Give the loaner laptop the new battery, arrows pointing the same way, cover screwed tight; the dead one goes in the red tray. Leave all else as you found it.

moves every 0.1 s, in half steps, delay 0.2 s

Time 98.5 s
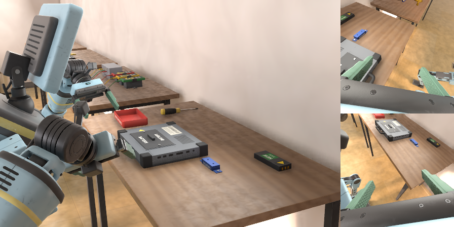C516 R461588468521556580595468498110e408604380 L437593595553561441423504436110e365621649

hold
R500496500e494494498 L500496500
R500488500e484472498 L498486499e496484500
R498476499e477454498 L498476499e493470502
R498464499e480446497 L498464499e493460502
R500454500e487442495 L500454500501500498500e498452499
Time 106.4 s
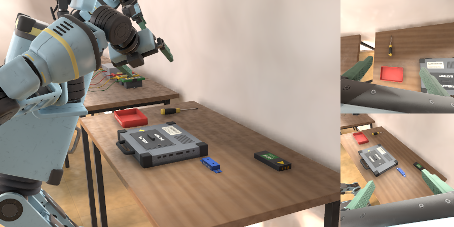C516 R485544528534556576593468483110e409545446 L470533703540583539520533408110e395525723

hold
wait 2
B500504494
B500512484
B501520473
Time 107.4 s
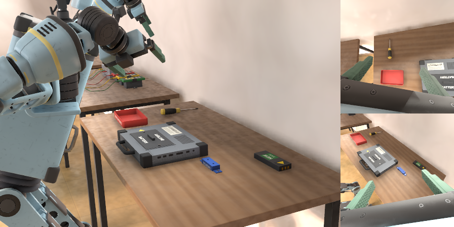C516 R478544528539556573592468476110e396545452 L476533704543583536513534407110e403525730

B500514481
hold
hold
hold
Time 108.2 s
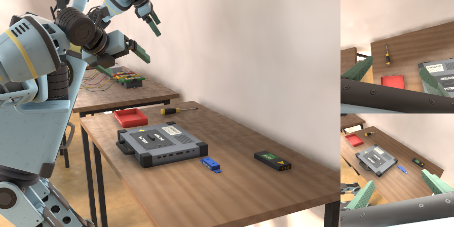C516 R470544529545556569589468468110e382545461 L484533705546583532505534406110e413525737

hold
hold
hold
R505504521497498503460 L502520511497498503460
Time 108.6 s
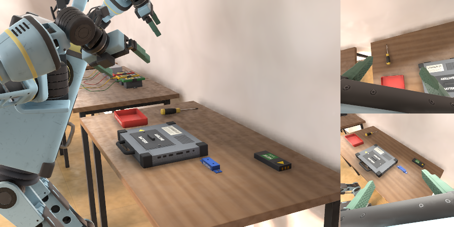C516 R470544529545556569589468468110e382545461 L484533705546583532505534406110e413525737

R512510543495494507460 L508542524493494506460
R523520570494486511460 L514570542490490509460
R531526588493480512460 L516588553487486512466
R532526591494478511471 L518592554486484514500
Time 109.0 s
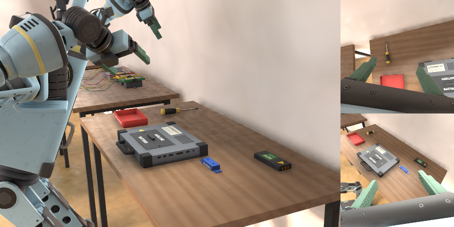C516 R472546538539560569592471474080e393540459 L485542710541586530507530405079e411530739

R531524584495478509500 L516584549487486512500
R528520574495480509500 L512576541489488511500
R526514567495486507500 L509568538490490509500
R525512565495492507500e647562546 L510564536492492510500e495514507
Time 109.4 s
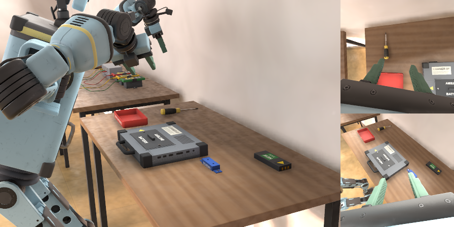C516 R479551555524566571597477488051e419541457 L488559720530592525514522403060e410536741

R524512567493494506500e624532557 L510564536492492510500
R526510580489498507500e626506575 L512576543490490509500
R528510596485504511500e636496600 L515592552487488512500
R531510606481510512500e632484622 L516602559486488514500
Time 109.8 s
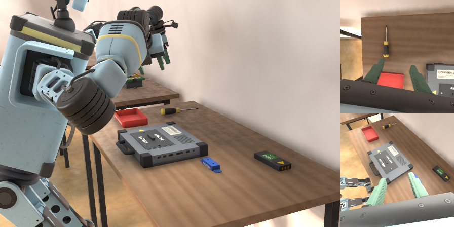C516 R485554572516572568598483496051e459554470 L491576729520596520520516403060e409542742

R530510609476514512500e616470635 L518604560487488512500
R525508610474514514500 L516602559488488510500
R521508608473514515500 L516602559488488510500
R521510608475512516500e551450637 L518602560488488510500
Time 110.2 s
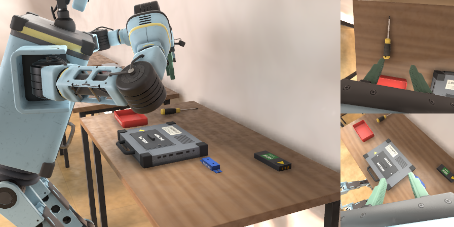C516 R491556593514582555599490490051e480550491 L494595741510599512527509404060e412547742

R522512606475508516500e535454630 L518598560488488508500
R519512592479506516500 L516588553492490505500
R516512578484502513500 L514576544492492504500
R511506555490500509500 L511554528495494502500
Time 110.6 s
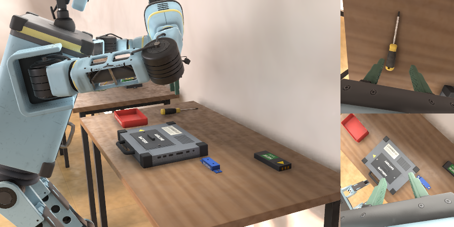C516 R496558616507593537598500483051e493540522 L498617754502600503535502406060e420554739

R508504535494500504500 L505538515
R504502517 L502518505500500500500
hold
L501500498
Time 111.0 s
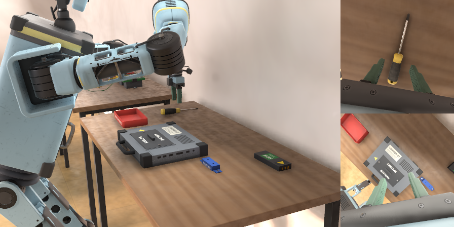C516 R499560626502596529598504482051e494537538 L499628759500600500538500408060e428560734

hold
L500502500
L498514499
L500528496
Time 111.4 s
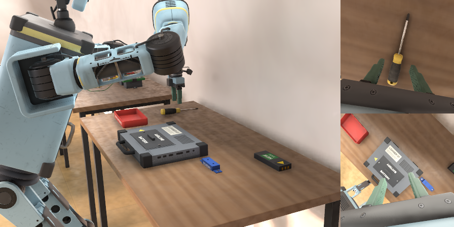C516 R499560627502595530598504482051e494537539 L500629759500600500538500408060e428561734

L500536496
R502500501 L500538496
L499536497
L501530498
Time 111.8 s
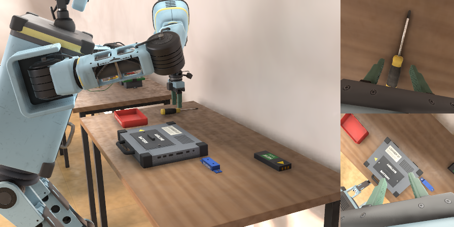C516 R499560627502595530598504482051e494537539 L499635759500600500538500408060e428563734

L500526500
L500524500
L500514500
hold
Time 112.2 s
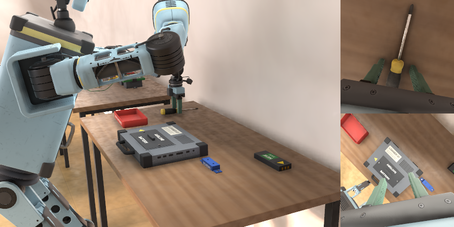C516 R499560627502595530598504482051e494537539 L499641758500600500538500408060e430566732

hold
L500502500500500500460
L500502500500500500460
L500502500500500500460
L499502502500500500461
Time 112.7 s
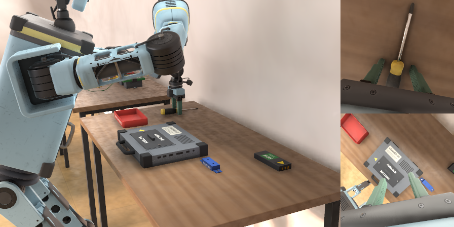C516 R499560627502595530598504482051e494537539 L499642758500600500538500408053e430567732

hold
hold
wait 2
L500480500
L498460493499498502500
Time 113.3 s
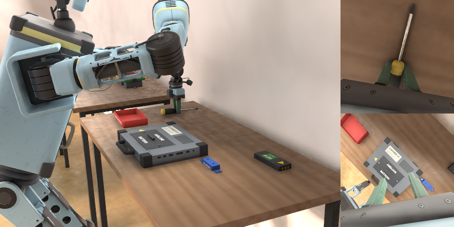C516 R499560627502595530598504482051e494537539 L499642758500600500538500408027e430567732

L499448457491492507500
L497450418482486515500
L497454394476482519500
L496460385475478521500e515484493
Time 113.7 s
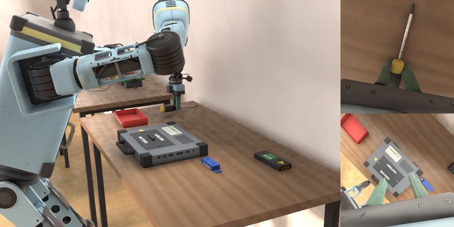C516 R499560627502595530598504482051e494537539 L499634752497600496542497409028e429563733

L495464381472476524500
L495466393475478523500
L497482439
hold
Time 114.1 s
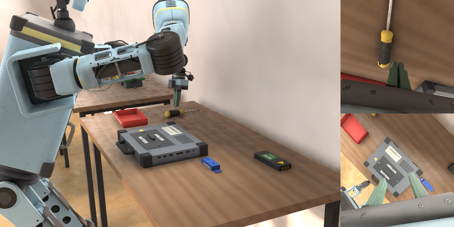C516 R499560627502595530598504482051e494537539 L499626731486597478555490417000e431561732

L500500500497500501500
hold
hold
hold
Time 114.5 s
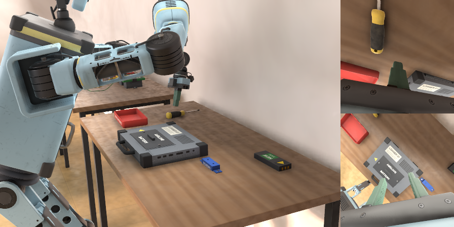C516 R499560627502595530598504482051e494537539 L498624723482594471560488421000e432561731

hold
L504502518508500496540
L511506540516500491540
L520512561523500485540
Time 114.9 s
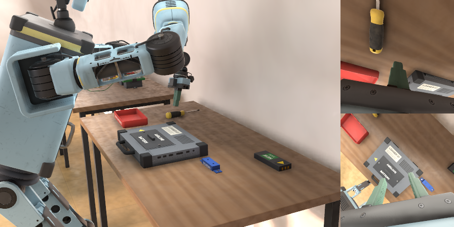C516 R499560627502595530598504482051e494537539 L499624724482595473560489421007e432561731

L523518575529498481538
L523514577529498481500
L520508565525498484500
L514508544517500489500
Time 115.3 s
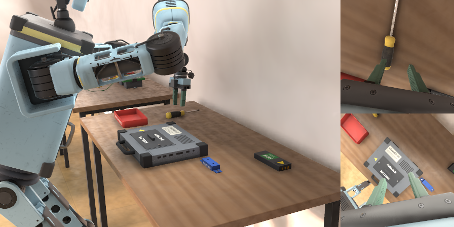C516 R499560627502595530598504482051e494537539 L502627737493599489560496420058e431560732

L506512524509500493500
L503510510
L501504503
hold
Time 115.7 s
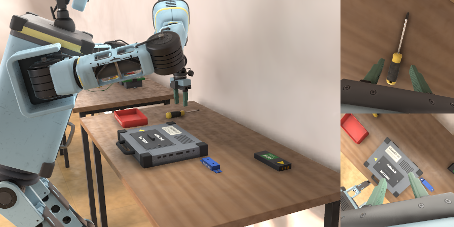C516 R499560627502595530598504482051e494537539 L505629746500600500560500420060e430560733

hold
L499522497
L497544497500502500500
L497550497
L499542497
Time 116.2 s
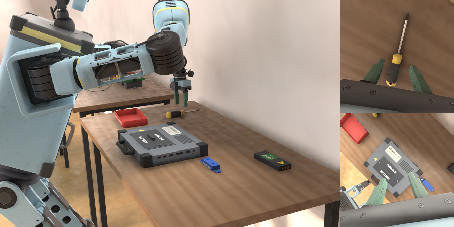C516 R499560627502595530598504482051e494537539 L505631746500600500560500420060e430561733

L499536497
L500530500
L500518500
L500506500
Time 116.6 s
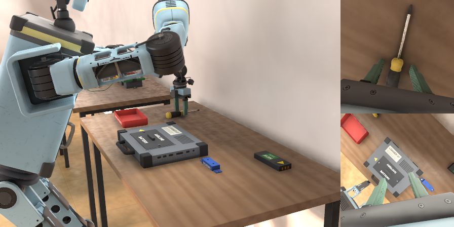C516 R499560627502595530598504482051e494537539 L504640745500600500559500419060e431566731

hold
L500504500499500502460
L500504500499500502460
L500504500500500500460
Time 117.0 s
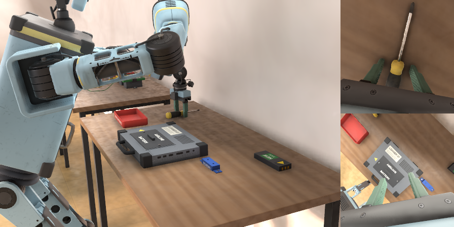C516 R499560627502595530598504482051e494537539 L504642745500600500559500419059e431567731

L498504499500500500461
hold
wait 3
L500482500
L498462493497500501500
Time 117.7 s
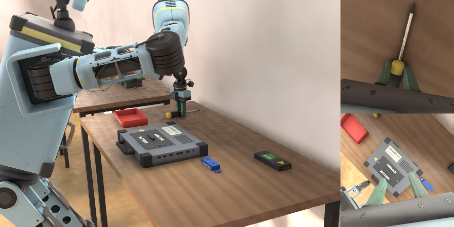C516 R499560627502595530598504482051e494537539 L504642745500600500559500419027e432567731

L496446458489494507500
L492446418480486514500
L493448393473482520500
L492454384468480522500e522488487
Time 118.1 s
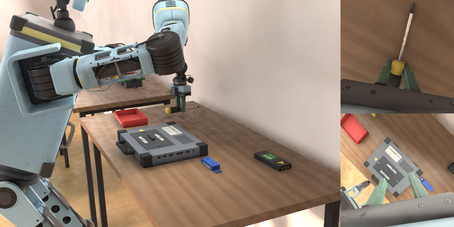C516 R499560627502595530598504482051e494537539 L504633736495600492563497423027e431563732

L492456379465478525500e523492485
L492454379465476525500e521498484
L492452379465476525500
L494446380463476525500
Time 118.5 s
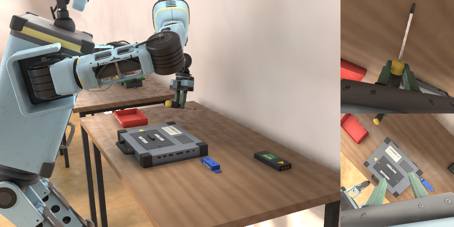C516 R499560627502595530598504482051e494537539 L502623711482593467576492435027e435562729

L491450381463476525500
L494446380463476525500
L493444382466476523500
L495442383468478522500
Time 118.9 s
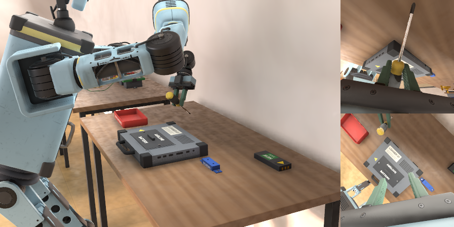C516 R499560627502595530598504482051e494537539 L501614688476579443586491450027e437563727

L496444385468478522500
L496446385469480520500e509508493
L497448388472482517500
L498450390475482516500
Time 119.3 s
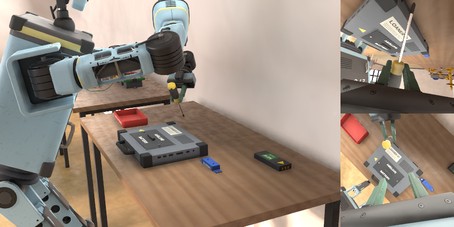C516 R499560627502595530598504482051e494537539 L499600660476556421595496468027e439566725

L498456403475484514500
L498464420478488513500
L500474442486490510500
L499482463491494507500
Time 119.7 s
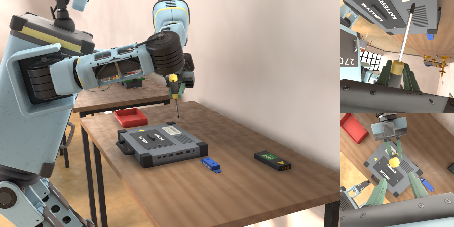C516 R499560627502595530598504482051e494537539 L499592641479541411598502478027e440568724

L498492482494496504500
L500498494
hold
hold
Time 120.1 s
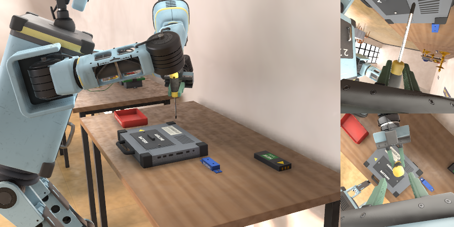C516 R499560627502595530598504482051e494537539 L499589634481534408598505482027e442570722

R505518508
R509534516
R506540517499500502500
R505536515
R502534511
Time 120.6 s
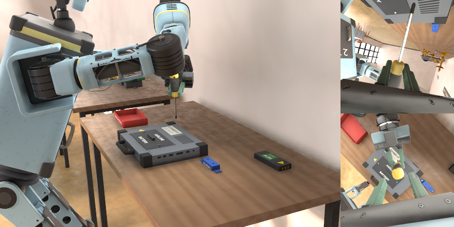C516 R500564629502595530598504482051e495540541 L499589634481534408598505482027e442570722

R500534511
R498534510
R500532511
R500532511
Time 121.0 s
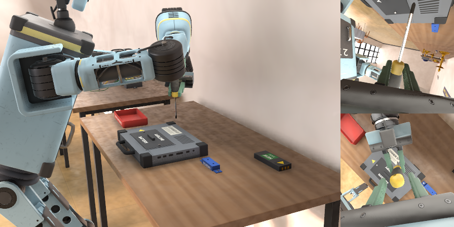C516 R500572632501596530598505482051e495544542 L499589634481534408598505482027e442570722

R500534511
R499530508
R500526506
R499516504
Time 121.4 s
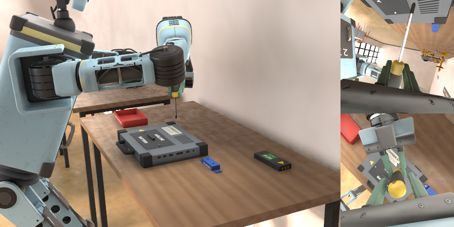C516 R501578634501596529598505482051e495547543 L499589634481534408598505482027e442570722

hold
hold
R500500500500500500460
R502500501500500500460
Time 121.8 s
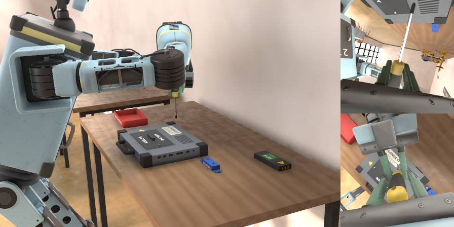C516 R500582634501596530598504482051e495549544 L499589634481534408598505482027e442570722

R502500501500500500460
R500500500500500500465
hold
hold
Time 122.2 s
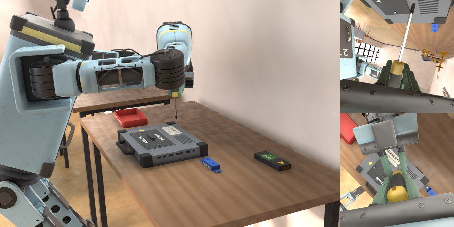C516 R500582635501596530598505482033e495549544 L499589634482534408598505482027e442570722

L500500500500502500519
hold
L500500500
hold
L502496511
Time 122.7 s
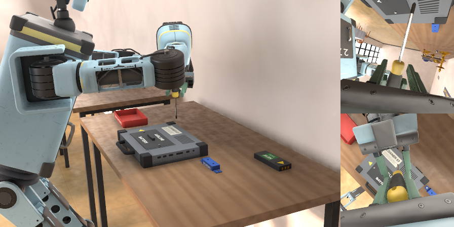C516 R501582635501596530598505482033e495549544 L499589634481534408598505481046e442570722

L506490530
L508484546500500496484
L506484551498504493500
R490500505 L497490548491512484500
